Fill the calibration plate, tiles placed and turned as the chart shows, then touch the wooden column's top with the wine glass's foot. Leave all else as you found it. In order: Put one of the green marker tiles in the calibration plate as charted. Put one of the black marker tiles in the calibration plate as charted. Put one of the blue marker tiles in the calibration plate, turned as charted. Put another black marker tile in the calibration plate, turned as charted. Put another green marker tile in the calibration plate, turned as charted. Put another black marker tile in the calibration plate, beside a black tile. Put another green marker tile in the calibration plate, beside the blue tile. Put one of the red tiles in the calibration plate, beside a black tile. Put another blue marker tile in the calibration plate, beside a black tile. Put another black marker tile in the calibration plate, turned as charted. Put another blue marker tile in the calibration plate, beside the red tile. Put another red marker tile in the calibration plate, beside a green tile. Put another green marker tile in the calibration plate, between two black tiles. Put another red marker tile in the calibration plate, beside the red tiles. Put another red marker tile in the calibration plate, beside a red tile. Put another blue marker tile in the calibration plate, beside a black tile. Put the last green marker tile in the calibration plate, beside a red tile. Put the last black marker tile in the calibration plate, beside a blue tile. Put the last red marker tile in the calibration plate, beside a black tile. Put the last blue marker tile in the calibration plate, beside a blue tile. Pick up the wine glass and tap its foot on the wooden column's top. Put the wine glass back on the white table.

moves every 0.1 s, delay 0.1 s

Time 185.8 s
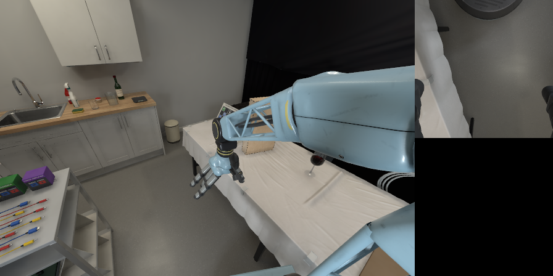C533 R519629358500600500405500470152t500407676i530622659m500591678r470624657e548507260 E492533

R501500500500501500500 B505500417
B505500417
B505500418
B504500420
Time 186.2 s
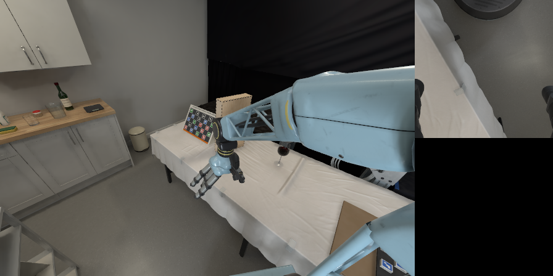C533 R520630358500600500404500471152t500407676i530622659m500591678r470624657e548507259 E492533

B504500424
B504500429
B504500436
R499500500 B503500443
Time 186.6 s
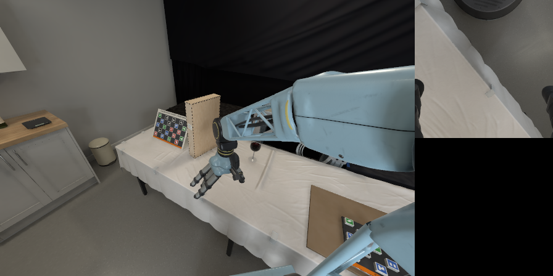C533 R520630358500600500404500471152t500407676i530622659m500591678r470624657e548507259 E492533

B502500451
B502500459
R500500500500499500500 B502500468
B502500478
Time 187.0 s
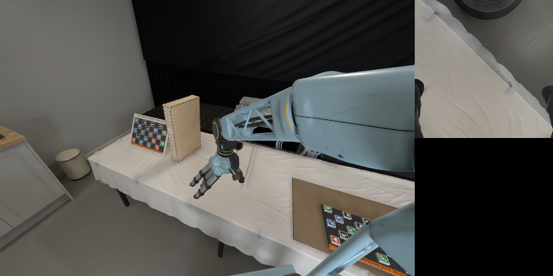C533 R519630358500600500404500471152t500407676i530622659m500591678r470624657e548507260 E492533

R499500499 B501500489
hold
hold
hold
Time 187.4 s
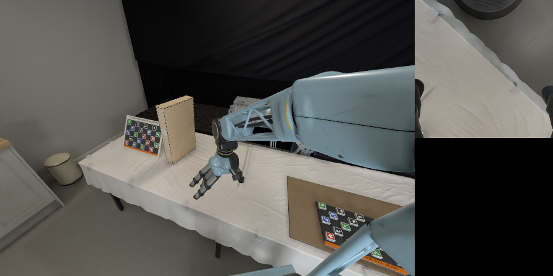C533 R519630358500600500405500470152t500407676i530622659m500591678r470624657e548507260 E492533

B500500500
Ri500502498r500498501
Ri500494505r500490508
Ri500485511r500478515
Ri500475515r500473517
Ri500481510r500476513
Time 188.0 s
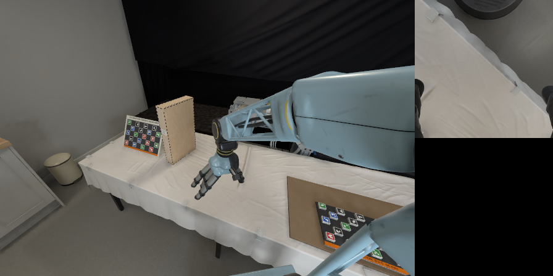C533 R519630358500600500405500470152t500407676i530614666m500591678r470614665e548507260 E492533

hold
hold
Ri500497500
Rt500501500
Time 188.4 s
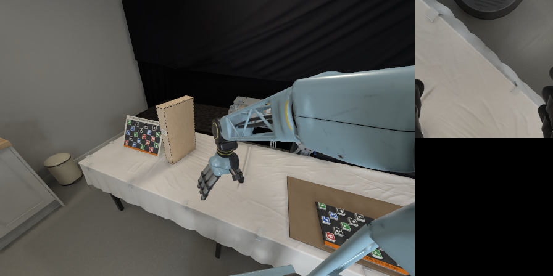C533 R519630358500600500405500470152t500407676i530594677m500591678r470591678e548507260 E492533

R498504509502506501500t500504500i500493501m500496500r500495500
R495511522505515504500t500508500i500492501m500492500r500492500
R491519539509526507500t500510500i500490500m500490500r500490500
R489526552512535510500t500510500i500490500m500490500r500490500
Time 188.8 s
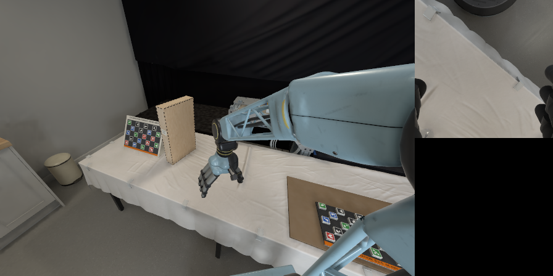C533 R518631362498600503402499478151t500412676i530586678m500586678r470585678e548507263 E492533

R489528560513541512500t500509500i500490500m500490500r500490500
R492528563513544514500t500507500i500490500m500490500r500490500
R495526561513544516500t500506500i500489500m500490500r500490500
R497525559514543518500t500506500i500496500m500496500r500495500
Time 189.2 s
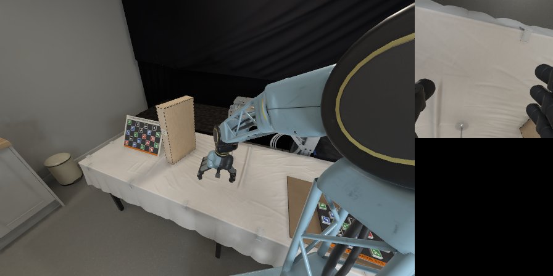C533 R514643387490597524409481537124t500424676i530571678m500571678r470571678e545508283 E492533

R500523558513542519500t500507500i500496500m500496500r500496500
R503522556513542521500t500498500i500499500m500499500
R506520554513541522500t500504501i500494500m500494500r500494500
R510519551513540523500t500500499i500499500m500499500r500499500
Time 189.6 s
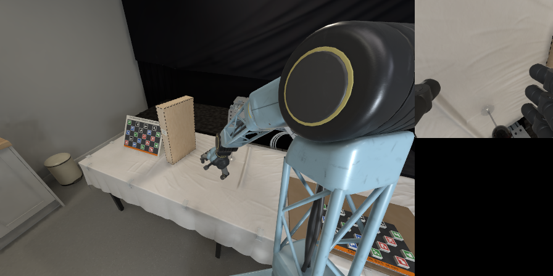C533 R514651408486589543444457571115t500429677i530567678m500567678r470566678e542511296 E492533

R512516545513536522500t500505499
R514514538512531521500t500505500i500498500m500499500r500499500e516513537
R512511532511528520500t500500499i500501500m500501500r500501500e517513534
R513510530511526520500t500501500i500501500
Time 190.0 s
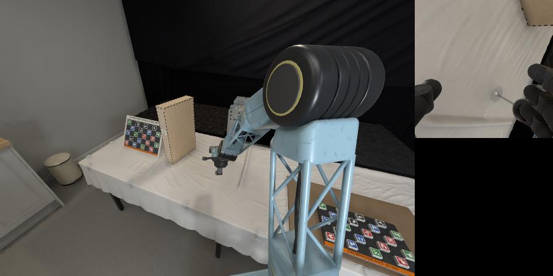C533 R518658427488577563499436577110t500432676i530565678m500565678r470564678e544516311 E492533

R516511530511527521500m500501500
R519511529512527524500
R522511529514528527500
R526510529516529529500
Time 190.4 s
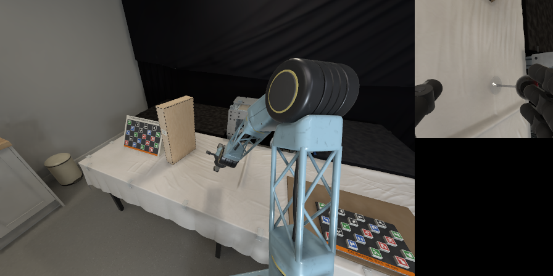C533 R524662439494564577545433559110t500432676i530566678m500566678r470565678e552522325 E492533

R528509526518529531500
R528509522519527532500
R530508517520524532500
R530507513520521531500e531538536
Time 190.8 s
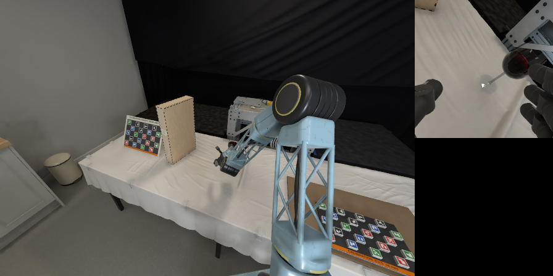C533 R537665450505542591589456515110t500432676i530566678m500566678r470565678e569537344 E492533

R528505508520518528500e517532531
R522503505518514524500e512529526
R517502502514510518500e510523520
R513502501510507512500e504516514
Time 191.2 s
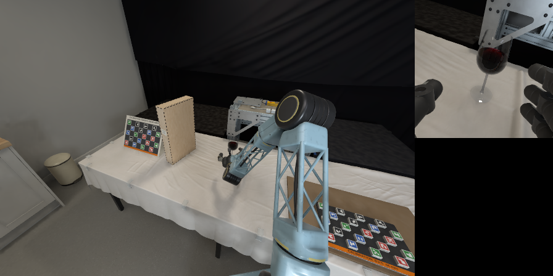C533 R546667453514525596599488489110t500432676i530566678m500566678r470565678e574546352 E492533

R506500500506503506500e498508508
hold
hold
hold
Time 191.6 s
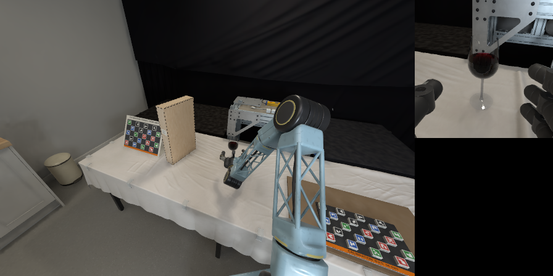C533 R549667454517518597598500483110t500432676i530566678m500566678r470565678e575550356 E492533

R501501512
R503503526
R506506541
R507507548
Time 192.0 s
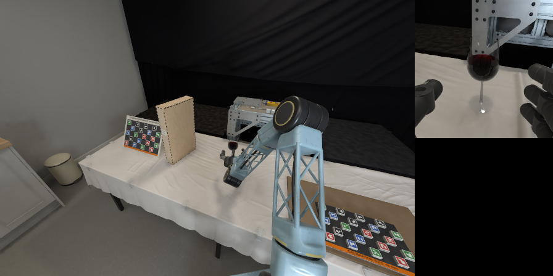C533 R550667458517517597598500482110t500432676i530566678m500566678r470565678e575551357 E492533

R508507552
R508508551t500502500i500499500m500499500r500498500
R507507544t500505500i500495500m500496500r500495500
R506506535t500505500
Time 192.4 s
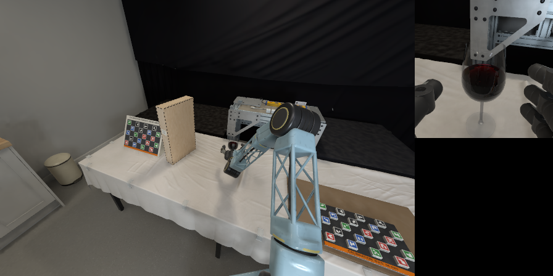C533 R553670478518517597598500482109t500432676i530566678m500565678r470565678e576559363 E492533

R504504525i500495500m500496500r500495500
R503503518i500496500m500496500
R501502510t500502500
Rt500499500i500500499m500501500
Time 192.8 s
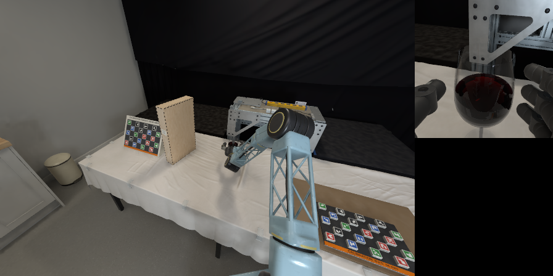C533 R555672490517517597598500482100t500437676i530559678m500560678r470559678e576565367 E492533

Rt500502500i500498500m500499500r500498500
Rt500501500
Rt500504500i500495500m500496500r500495500
Rt500505500i500495500m500495500r500495500
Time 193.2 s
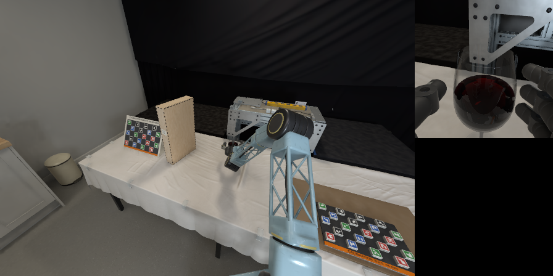C533 R555673491517517597598500483097t500438676i530557678m500559678r470557678e576565367 E492533

Ri500495500r500495500
Rt500504500i500495500m500495500r500495500
Ri500495500m500495500r500495500
Rt500503500i500495500m500495500r500495500
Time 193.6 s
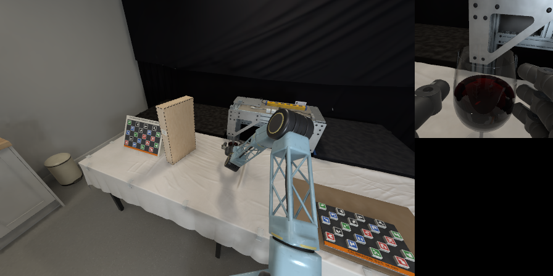C533 R555673491517517597598500483087t500443676i530551678m500553678r470550678e576565367 E492533

Rt500503500i500495500m500495500r500495500
Rt500504500i500495500m500495500r500495500
Rt500505500i500495500m500500499r500495500
Rt500505500i500495500m500501500r500495500
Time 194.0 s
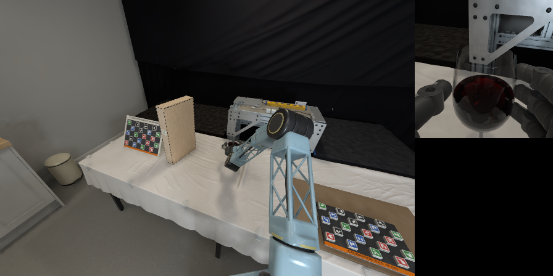C533 R555673491517517597598500482080t500446676i530546678m500549678r470546678e576565367 E492533

Rt500505500i500495500r500499500
Rt500500499i500499500
Rt500504500i500499500m500497500r500497500
Rt500508499i500496499m500494499r500494499
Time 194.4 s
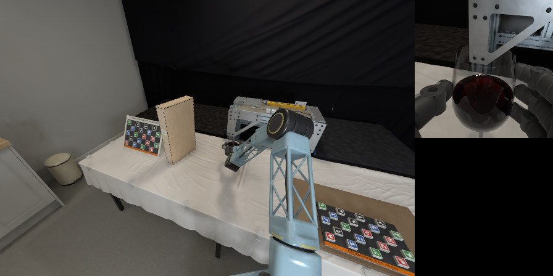C533 R555673491517517597598500482078t500448676i530543678m500550678r470545678e576565367 E492533

Rt500512499i500494499m500493499r500493499
Rr500493499
Rt500513499i500493499m500493500r500492499
hold
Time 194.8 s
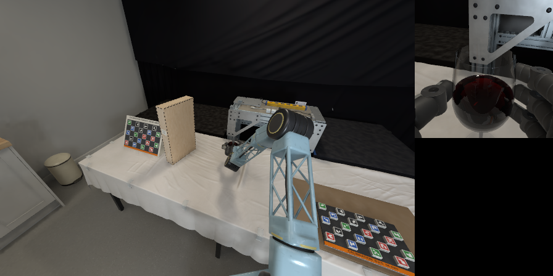C533 R555673491517517597598500482075t500450676i530543678m500548678r470544678e576565367 E492533

Rt500512499i500492499
Rr500491499
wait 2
R500492500
R500483500
R500469500
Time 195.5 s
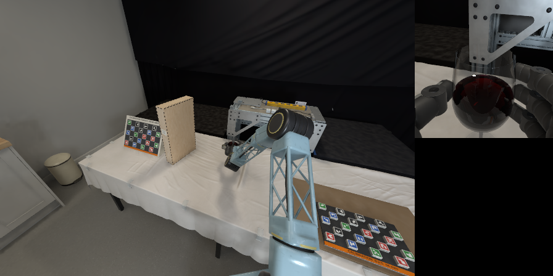C533 R555672490517518597598500483074t500450676i530542678m500548678r470544678e576565367 E492533

R498460499
R496450500500499500500
R495445500
R494442501500499500500
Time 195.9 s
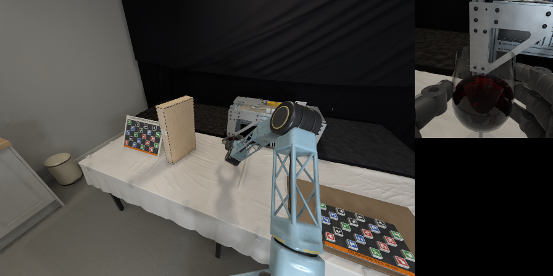C533 R554655490517517597599500483074t500450676i530542678m500548678r470543678e574551357 E492533

R492442500
R490441500500499500500
R488441500
R486442501500499500500
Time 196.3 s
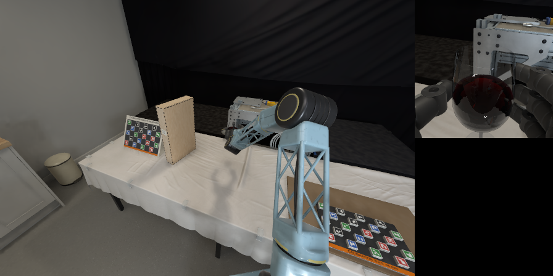C533 R552635491516518597599500484074t500450676i530542678m500548678r470543678e571541348 E492533

R484444501
R483444500500499500500
R482445500501499500500
R480445501501498500500
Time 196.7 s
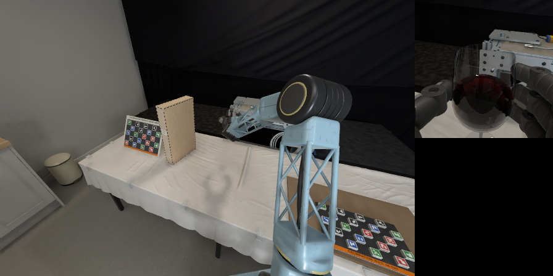C533 R545613491514518597599500485074t500450676i530542678m500548678r470543678e565531336 E492533

R477446501
R475446500500498500500
R472447500
R472449501500499500500
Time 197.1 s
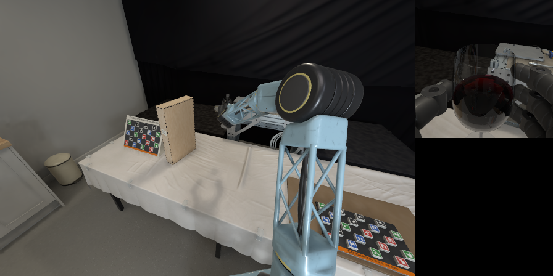C533 R536592491512517598599500488074t500450676i530542678m500548678r470543678e558524327 E492533

R469451501500499500500
R466453501500498500500
R464454501
R462456501500498500500
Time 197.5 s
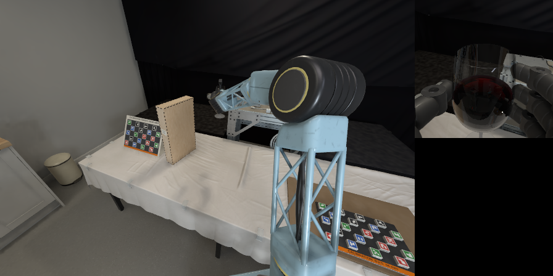C533 R524572492510517598599500490074t500450676i530542678m500548678r470543678e551520321 E492533

R460458501
R457461500501498500500e489502502
R454465501501498500500
R452468502501498500500
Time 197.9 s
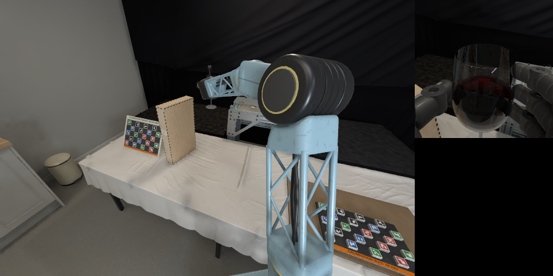C533 R508555493508518598600500492074t500450676i530542678m500548678r470543678e545520320 E492533

R450471502500498500500
R447477501500498500500
R446482502501497500500
R444487501501497500500
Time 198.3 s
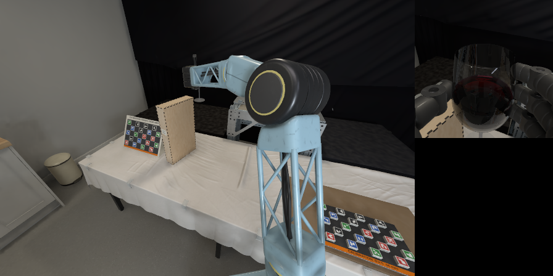C533 R486543493505518598600500495074t500450676i530542678m500548678r470543678e538523326 E492533

R444492501
R448497501501498500500
R454501501501498500500
R463503501501498500500
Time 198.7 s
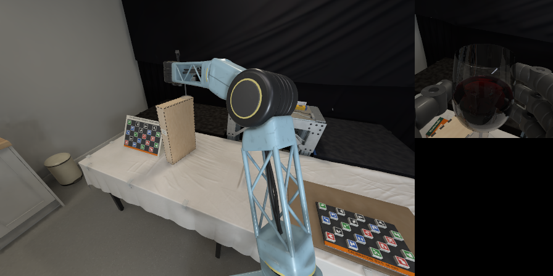C533 R466541494503518598600500497074t500450676i530542678m500548678r470543678e531528332 E492533

R470504501
R478504500
R484504500500499500500
hold
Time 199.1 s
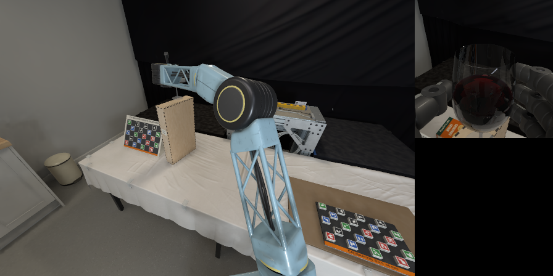C533 R453543495501517598600500499074t500450676i530542678m500548678r470543678e525532336 E492533

R498499500
R501499500
hold
hold
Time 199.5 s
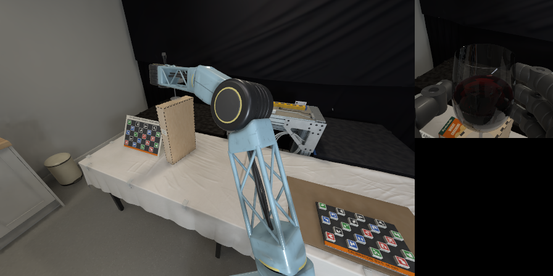C533 R451543495501517598600500499074t500450676i530542678m500548678r470543678e524533337 E492533

R495499504
R489499508
R485500512
R486500511
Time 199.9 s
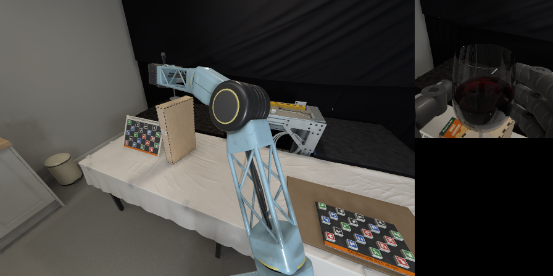C533 R448543497501518598600500499074t500450676i530542678m500548678r470543678e521536341 E492533

R492499506
hold
R500498499
hold
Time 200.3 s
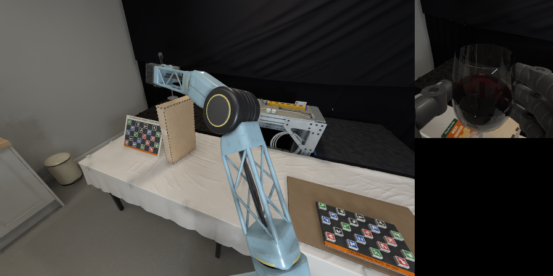C533 R446543500501518598600500499074t500450676i530542678m500548678r470543678e519539343 E492533

hold
R500501500
R501502499
R500505499
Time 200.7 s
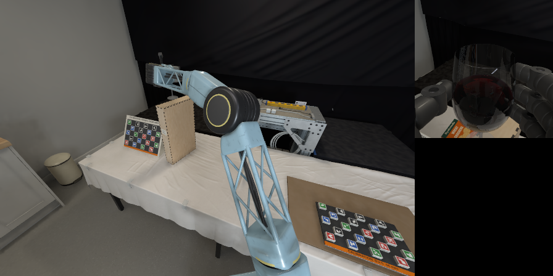C533 R445543500501517598600500499074t500450676i530542678m500548678r470543678e519539343 E492533

R500505499
R500505500
R501505500
R501505499
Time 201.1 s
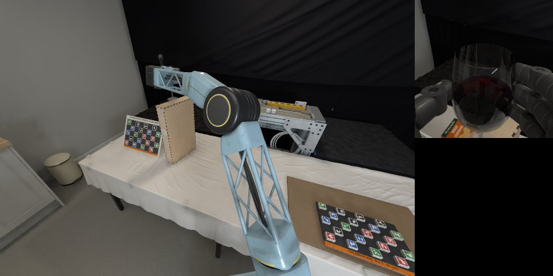C533 R445546500501517598600500499074t500450676i530542678m500548678r470543678e519538343 E492533

R501505499
R500504499
R500503500
R500502500
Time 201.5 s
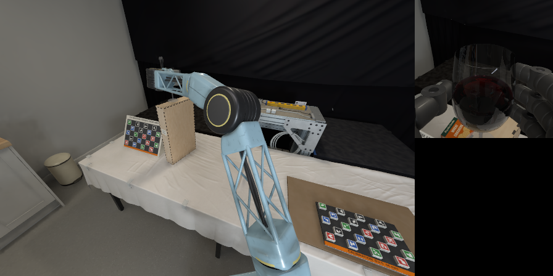C533 R445548500501517598600500499074t500450676i530542678m500548678r470543678e519538343 E492533

R500502500
R500502499
R500503499
R501502499
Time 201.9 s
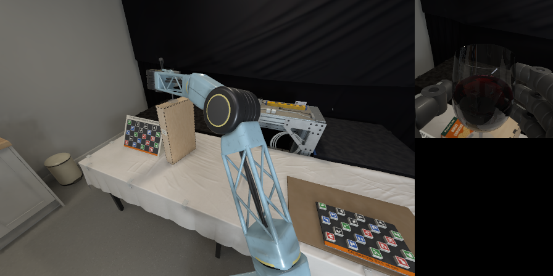C533 R445549500501517598600500499074t500450676i530542678m500548678r470543678e519538343 E492533

R501503500
R501503500
R500503499
R500503499
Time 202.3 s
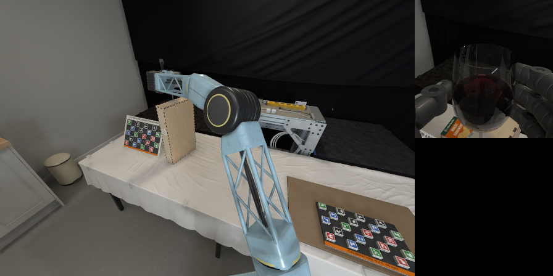C533 R446551500501517599600500499074t500450676i530542678m500548678r470543678e519538343 E492533

R500499500
hold
hold
hold
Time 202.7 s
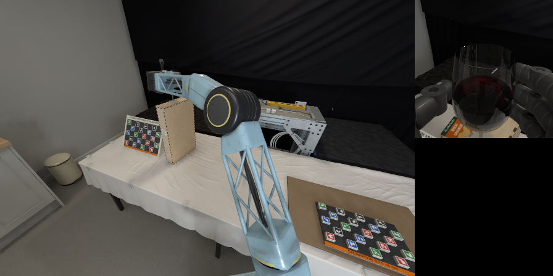C533 R446551500501517598600500499074t500450676i530542678m500548678r470543678e519538343 E492533

hold
hold
R502492499
R506485499
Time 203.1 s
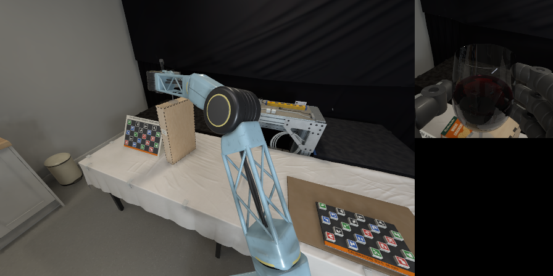C533 R446550500501517598600500499074t500450676i530542678m500548678r470543678e519538343 E492533

R518478498
R531479497500501500500
R545485497500502500500
R553493496500502500500
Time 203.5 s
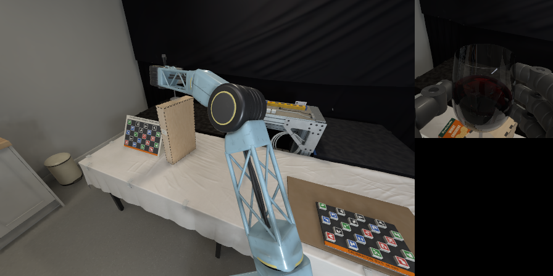C533 R454543499501517598600500499074t500450676i530542678m500548678r470543678e525534339 E492533

R557502496500502500500
R558508496500502500500
R555515495499502500500
R554520496499502500500
